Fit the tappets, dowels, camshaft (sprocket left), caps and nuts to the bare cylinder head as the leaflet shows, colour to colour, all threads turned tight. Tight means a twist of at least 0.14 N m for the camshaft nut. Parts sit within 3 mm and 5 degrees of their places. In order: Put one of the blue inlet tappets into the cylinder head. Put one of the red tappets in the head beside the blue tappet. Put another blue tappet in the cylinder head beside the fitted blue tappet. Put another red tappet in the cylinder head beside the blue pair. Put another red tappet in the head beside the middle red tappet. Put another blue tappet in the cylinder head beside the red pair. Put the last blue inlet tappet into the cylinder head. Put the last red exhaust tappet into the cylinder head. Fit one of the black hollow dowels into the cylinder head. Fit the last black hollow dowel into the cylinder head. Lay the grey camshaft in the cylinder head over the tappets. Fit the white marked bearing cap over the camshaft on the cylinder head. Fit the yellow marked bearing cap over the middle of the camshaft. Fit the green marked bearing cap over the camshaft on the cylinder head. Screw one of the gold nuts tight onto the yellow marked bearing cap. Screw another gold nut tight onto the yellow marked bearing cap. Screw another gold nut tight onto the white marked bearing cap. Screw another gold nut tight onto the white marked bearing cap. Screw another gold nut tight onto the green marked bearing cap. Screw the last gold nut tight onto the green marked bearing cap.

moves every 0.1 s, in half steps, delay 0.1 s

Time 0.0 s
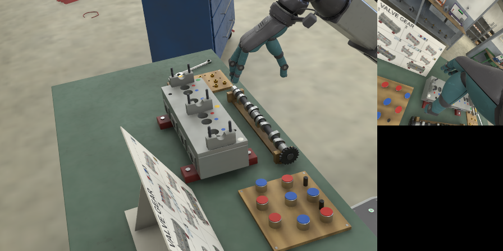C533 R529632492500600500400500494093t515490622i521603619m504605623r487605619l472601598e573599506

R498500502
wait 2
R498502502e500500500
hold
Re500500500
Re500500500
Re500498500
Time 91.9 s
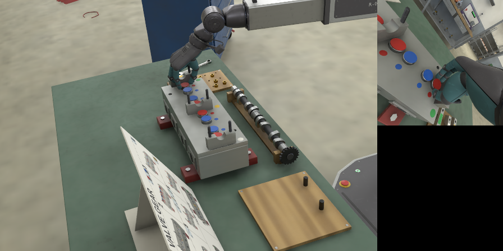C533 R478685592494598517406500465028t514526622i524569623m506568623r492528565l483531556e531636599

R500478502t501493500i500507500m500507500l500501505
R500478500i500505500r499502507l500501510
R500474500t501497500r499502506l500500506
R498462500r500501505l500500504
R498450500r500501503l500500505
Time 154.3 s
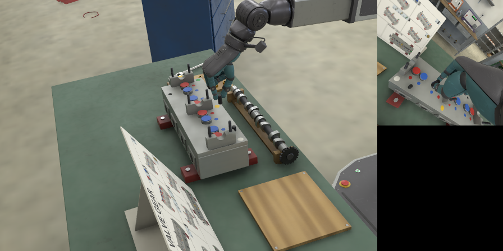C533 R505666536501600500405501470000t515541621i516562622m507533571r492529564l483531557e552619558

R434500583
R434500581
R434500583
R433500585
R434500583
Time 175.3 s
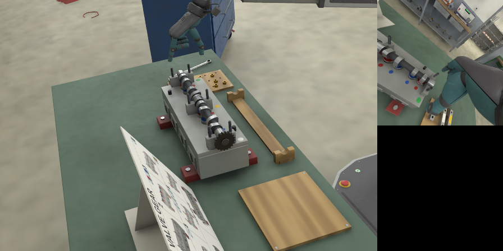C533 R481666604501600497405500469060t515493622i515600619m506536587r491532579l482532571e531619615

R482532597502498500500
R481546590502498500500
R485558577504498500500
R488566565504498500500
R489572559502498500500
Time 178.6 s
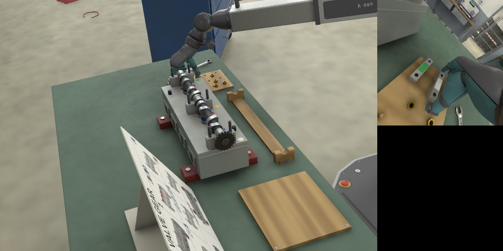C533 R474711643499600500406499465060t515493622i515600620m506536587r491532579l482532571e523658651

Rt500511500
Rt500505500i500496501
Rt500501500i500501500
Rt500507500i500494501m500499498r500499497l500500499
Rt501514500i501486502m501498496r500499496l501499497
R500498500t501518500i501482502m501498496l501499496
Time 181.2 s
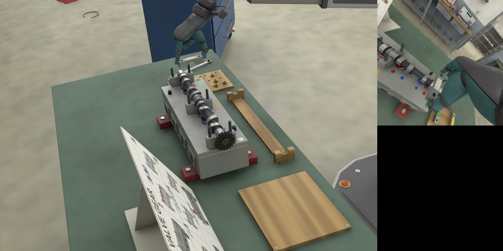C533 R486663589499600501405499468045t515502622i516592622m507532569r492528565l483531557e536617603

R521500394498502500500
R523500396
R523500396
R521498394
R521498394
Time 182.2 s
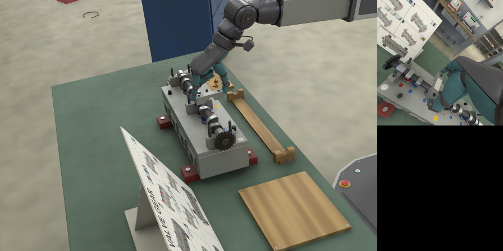C533 R499663530499600501405500470045t515502622i516592622m507532569r492528565l483531557e547617552

R516502415
R514504433
R509504457
R505506478
R501504492
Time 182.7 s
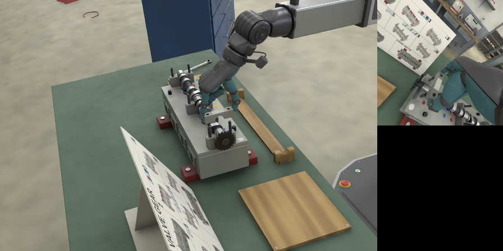C533 R504664508499600500405500470045t515502622i516592622m507532569r492528565l483531557e550618534

hold
hold
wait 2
R500500504
R499500506
hold
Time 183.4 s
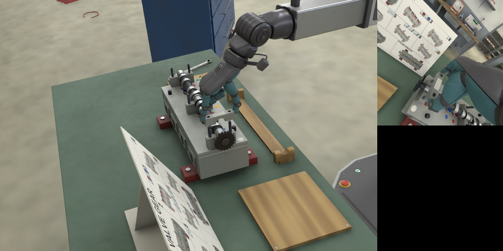C533 R504665507499600500405500470045t515502622i516592622m507532569r492528565l483531557e550618533

R498498502
hold
hold
R498506502500502500500
R498512500
R498510500
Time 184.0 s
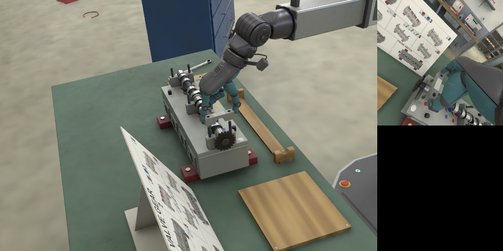C533 R504666507499600500405500470045t515502622i516592622m507532569r492528565l483531557e550619533

R498506502
R496506503
R496506503
R498510502
R498520502t502521499i500486501r500501498
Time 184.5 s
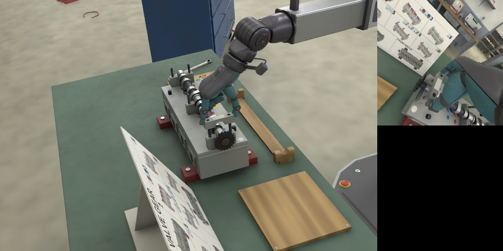C533 R503668507499600500404499471045t515501622i516591622m507532569r492528565l483531557e550621533

R498524502
R498524502
R498524502
R498520502
R498512502
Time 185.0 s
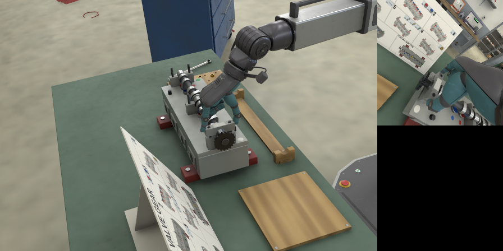C533 R503674507499600500404500470046t516501622i515591622m507532569r492529564l483531556e550626533

hold
hold
Rt500511500i500493501r500500499
Rt500499500i500499500r500500501l500500501
Ri500501500r499500500l499500500
R500498502r500500499l500500499
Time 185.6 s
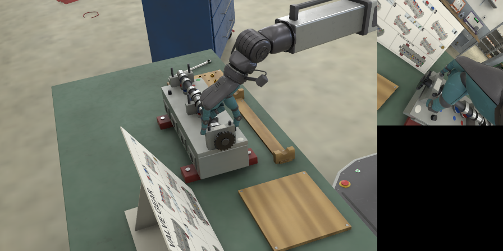C533 R503676507499600500404499470048t516500622i515592622m507532569r492529564l483531557e550628533

R500490502t500500501i500501500r500500499l501500500
R500478502t500499500i500501500l501500500
R498468502t500495500i500505499m500500501r500500501l500500501
R498464504t499493499i500508498m500501508r499501507l500499505
R496472516t499495499m500501511r499501505l500500509
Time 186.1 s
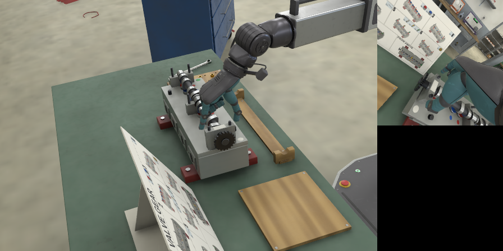C533 R503670507499600500404499471053t516497623i515596621m507532570r492529565l482531557e550624533

R492480529m500502511r500500507l500501510
R485488555m500503509r500501507l500501506
R481494578500502500500m500503507r500502506l500501502
R477498594r499501503l500501502
R475498604r499501502l500501504
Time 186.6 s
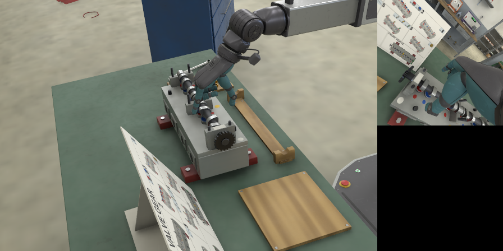C533 R500666521499600500404499471060t515493622i515601619m507536585r492531576l482532566e548620543

R473500610r500500502
R473500610
R473500610
R473500606502502498500l500500501
R475500606
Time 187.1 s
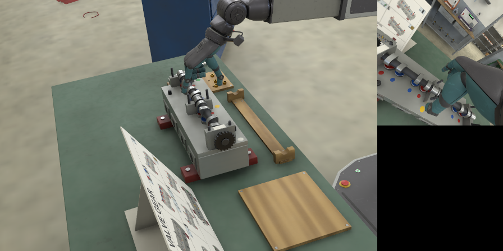C533 R493666551499600500404499471061t515493622i515601619m507536586r492531579l482532570e543620568

R475500608
R473500608
R473500608500502500500
R473500608
R475500610
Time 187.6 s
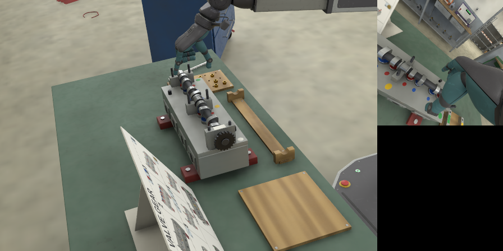C533 R486666581500600500404500472061t515493622i515601619m507536586r492531579l482532570e537619593

R475502608
R473502606
R473500606500502500500
R473500606
R475500608
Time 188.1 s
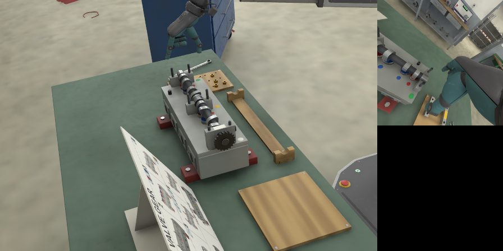C533 R479666611500600500404500473061t515493622i515601619m507536586r492531579l482532570e530619618

R475500608
R475500606
R473504604502502500500
R476518598
R480536584
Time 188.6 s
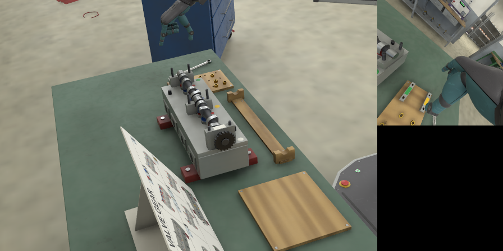C533 R471667640500600500404500474061t515493622i515601619m507536586r492531579l482532570e522620644

R485560561
R490582535
R496592516500502500500
R500592504
R500578498
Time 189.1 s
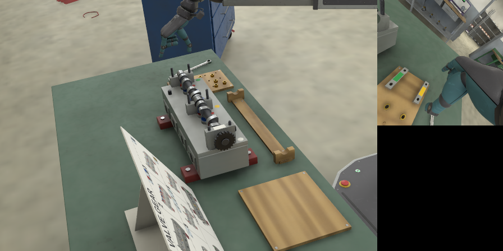C533 R469687652500600500403500474061t515493622i515601619m507536586r492531579l482532570e519635657

R500556498
R500530498
hold
hold
hold
hold
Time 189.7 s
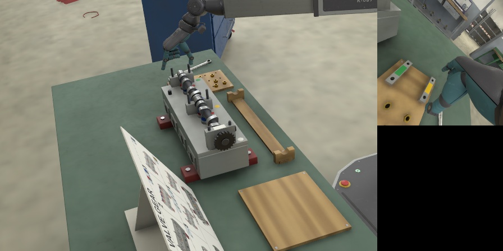C533 R469698652500600500403500475061t515493622i515601619m507536586r492531579l482532570e519647657

hold
R498500496
hold
R500500498
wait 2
R500522500
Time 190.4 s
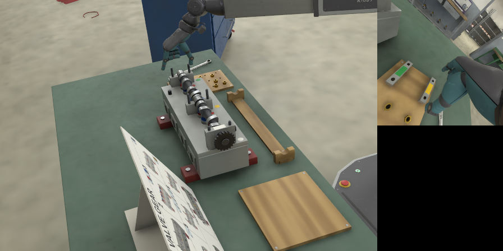C533 R469698652500600500403500475061t515493622i515601619m507536586r492531579l482532570e519647656

R502542500
R502544500
R500538500
R500534500
R500528500
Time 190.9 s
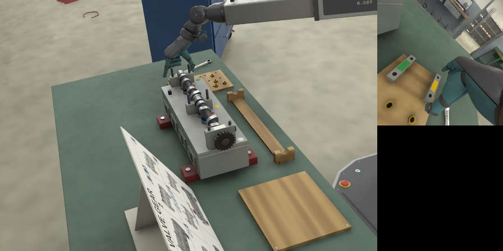C533 R469707652500600500403500475061t515493622i515601619m507536586r492531579l482532570e519654656

R498516500
hold
R500500498
hold
Rt500503500i500498500
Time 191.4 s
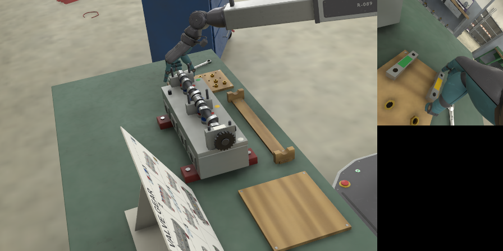C533 R469711652500600500403500475061t515493622i515601619m507536586r492531579l482532570e519658656

Rt500507500i500495501
Rt500510500i500493502
Rt500511500i500494502
Rt500505500
Rt500502501i500501500
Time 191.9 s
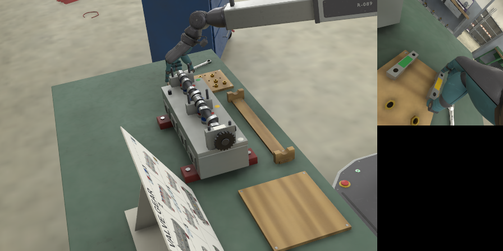C533 R469711652500600500403500475048t516502622i516595621m507536586r492531579l482532570e519658656

Rt500508501i500493502m500499498r500500497l501500499
Rt500516500i500486502m500498496r500499496l501499496
Rt500518499i500483502m500498496r500499496l502499496
R500492500t501520499i501481502m500498496r500499496l502499496
R500484500m500498496r500499496l501499496
R501472494m500499496r500499496l501499496
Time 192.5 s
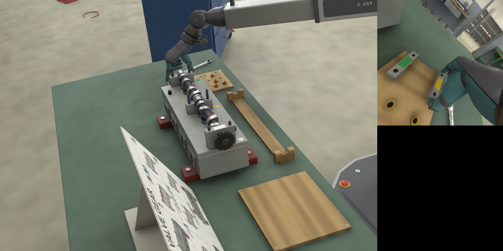C533 R469709652500600500403500475045t515504622i515594621m507534582r492530574l484531565e519657656

R502462486500498500500m500499496r500499496l501499496
R504448470m500499496r500499496l501500497
R507436455m500499496r500499496l500500497
R511426443m500499496r500499496
R514420433m500499496r500499496l500500498
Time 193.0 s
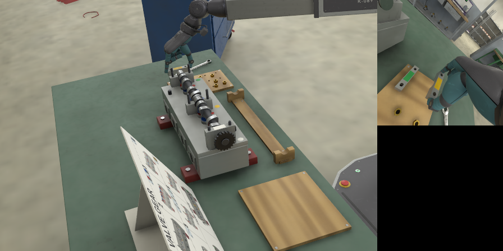C533 R471696644500600500403500474044t516504622i516594621m507532575r492528569l484530559e521646651

R515416429500498500500
R513416429m500500497r500500497l500501499
R513420429
R515426423
R516438413m500501499r500501498
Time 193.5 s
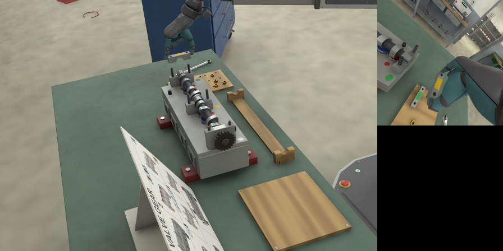C533 R475673625500600500404500473044t516504622i516594621m507532571r492528566l483531557e525627634

R517450405500498500500
R518470399
R521484396
R521494396498498498500
R521498392
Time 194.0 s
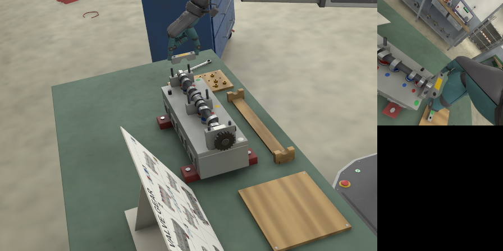C533 R480663597500600501404500472044t516504622i516594621m507532570r492529565l483531557e530617612

R521500394
R521500396500498500500
R521500394
R521500396
R517500411
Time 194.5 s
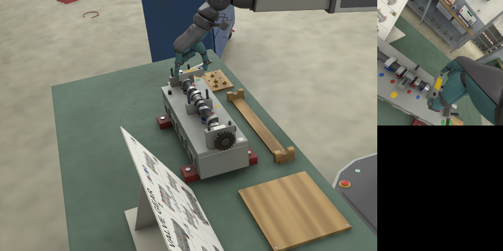C533 R487664567500600501404501471044t516504622i516594621m507532570r492529565l483531557e535617586

R512502431
R509506455
R505508476
R501504490498498502500
hold
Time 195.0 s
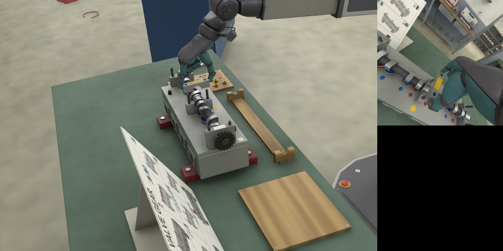C533 R489665553500600501404500471044t516504622i516594621m507532570r492529565l483531557e538618572

hold
hold
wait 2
R500500504
hold
hold
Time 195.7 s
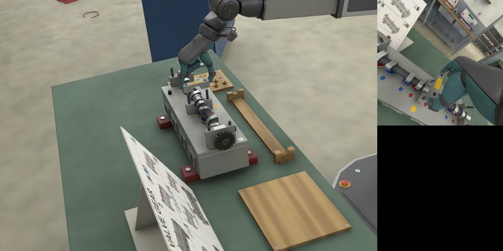C533 R489665553500600500405500470044t516504622i516594621m507532570r492529565l483531557e539618572

R498500502
hold
R500502502
R502506500
R504512500500502500500
R502512502
R498508502
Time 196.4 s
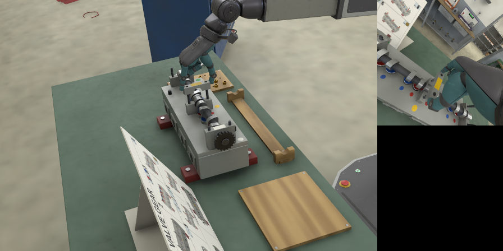C533 R490667553500600500404500471044t516504622i516594621m507532570r492529565l483531557e539620572

R496506502
R498506502
R498512502
R498522502
R498524500
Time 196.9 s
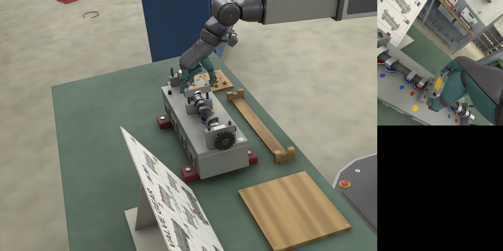C533 R490670554500600500404500471045t516503622i516593621m507532570r492529565l483531557e539622573

R498524500
R498524502
R498522502
R498512502
hold
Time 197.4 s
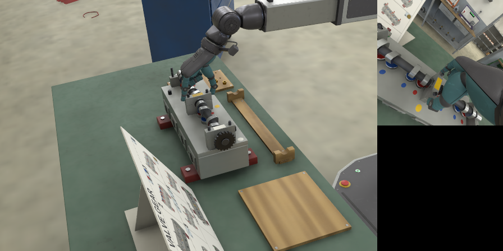C533 R490676553500600500404500471045t516503622i516593621m507532570r492529565l483531557e539627573

hold
Rt500510500i500491501
R498504502500498500500t499500500i499500500r500500499
Rt500499500i500501500r500500499
R500500502500500500500r499500500
R500490500500502500500t500499500i501500500r499500500
R498478500i500501500r500500499
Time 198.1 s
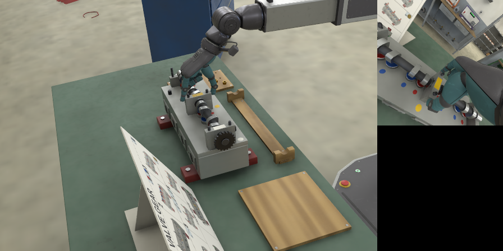C533 R490676554500600500404500471048t516501622i516595621m507532570r492529565l483531557e539628573

R498468504t500495500i500504499m500500501r500500501
R497464508t500493500i500505498m500501508r500500503l500500502
R496472518t499494500i500504499m500501511r499502509l500500509
R494482534t499496500m500502511l500500506
R489488557m500503509r500501506l500501509
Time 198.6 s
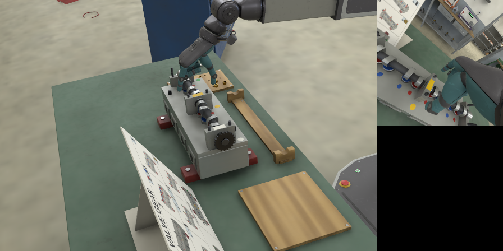C533 R489668556500600500404500471057t516494622i516600620m507533579r492529571l483531562e539621574

R485494579r500501503
R483498595500502498500m499502504r500501503l500501505
R481500605r500501503
R481500607l500501502
R479500606l500501502
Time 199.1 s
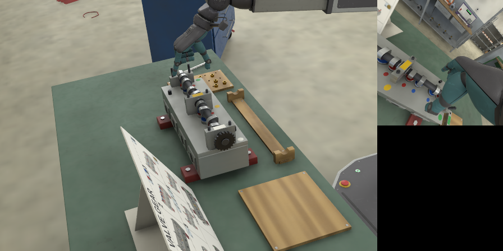C533 R485666580500600500404500472060t515493622i516600620m506536586r492531578l482532569e535620593

R479500606
R481502607
R481506605502502500500l500500501
R480512602
R483532595
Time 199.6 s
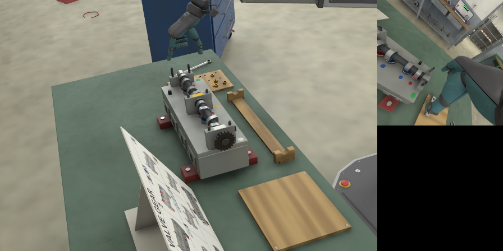C533 R480667610500600500404500472061t515493622i516600620m506536587r492531579l482532570e531620618

R484554581500502500500
R489576557
R493592537
R495590524
R496580516
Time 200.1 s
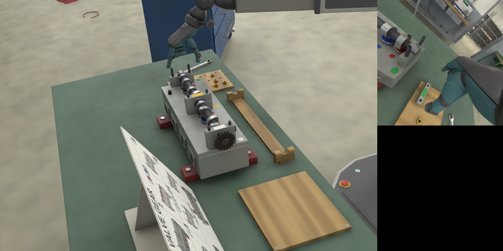C533 R476686627500600500404500473060t515493622i516600620m506536587r492531579l482532570e527634634

R499558510
R499536506
R500518502
hold
hold
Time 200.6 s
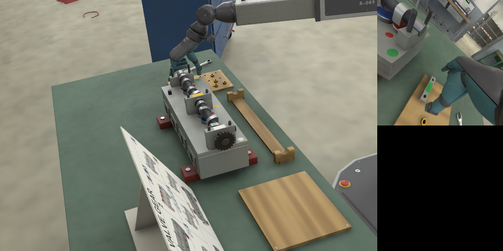C533 R476698629500600500404500473060t515493622i516600620m506536587r492531579l482532570e527647637

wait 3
R498500498
hold
R500500498
hold
hold
R498522500
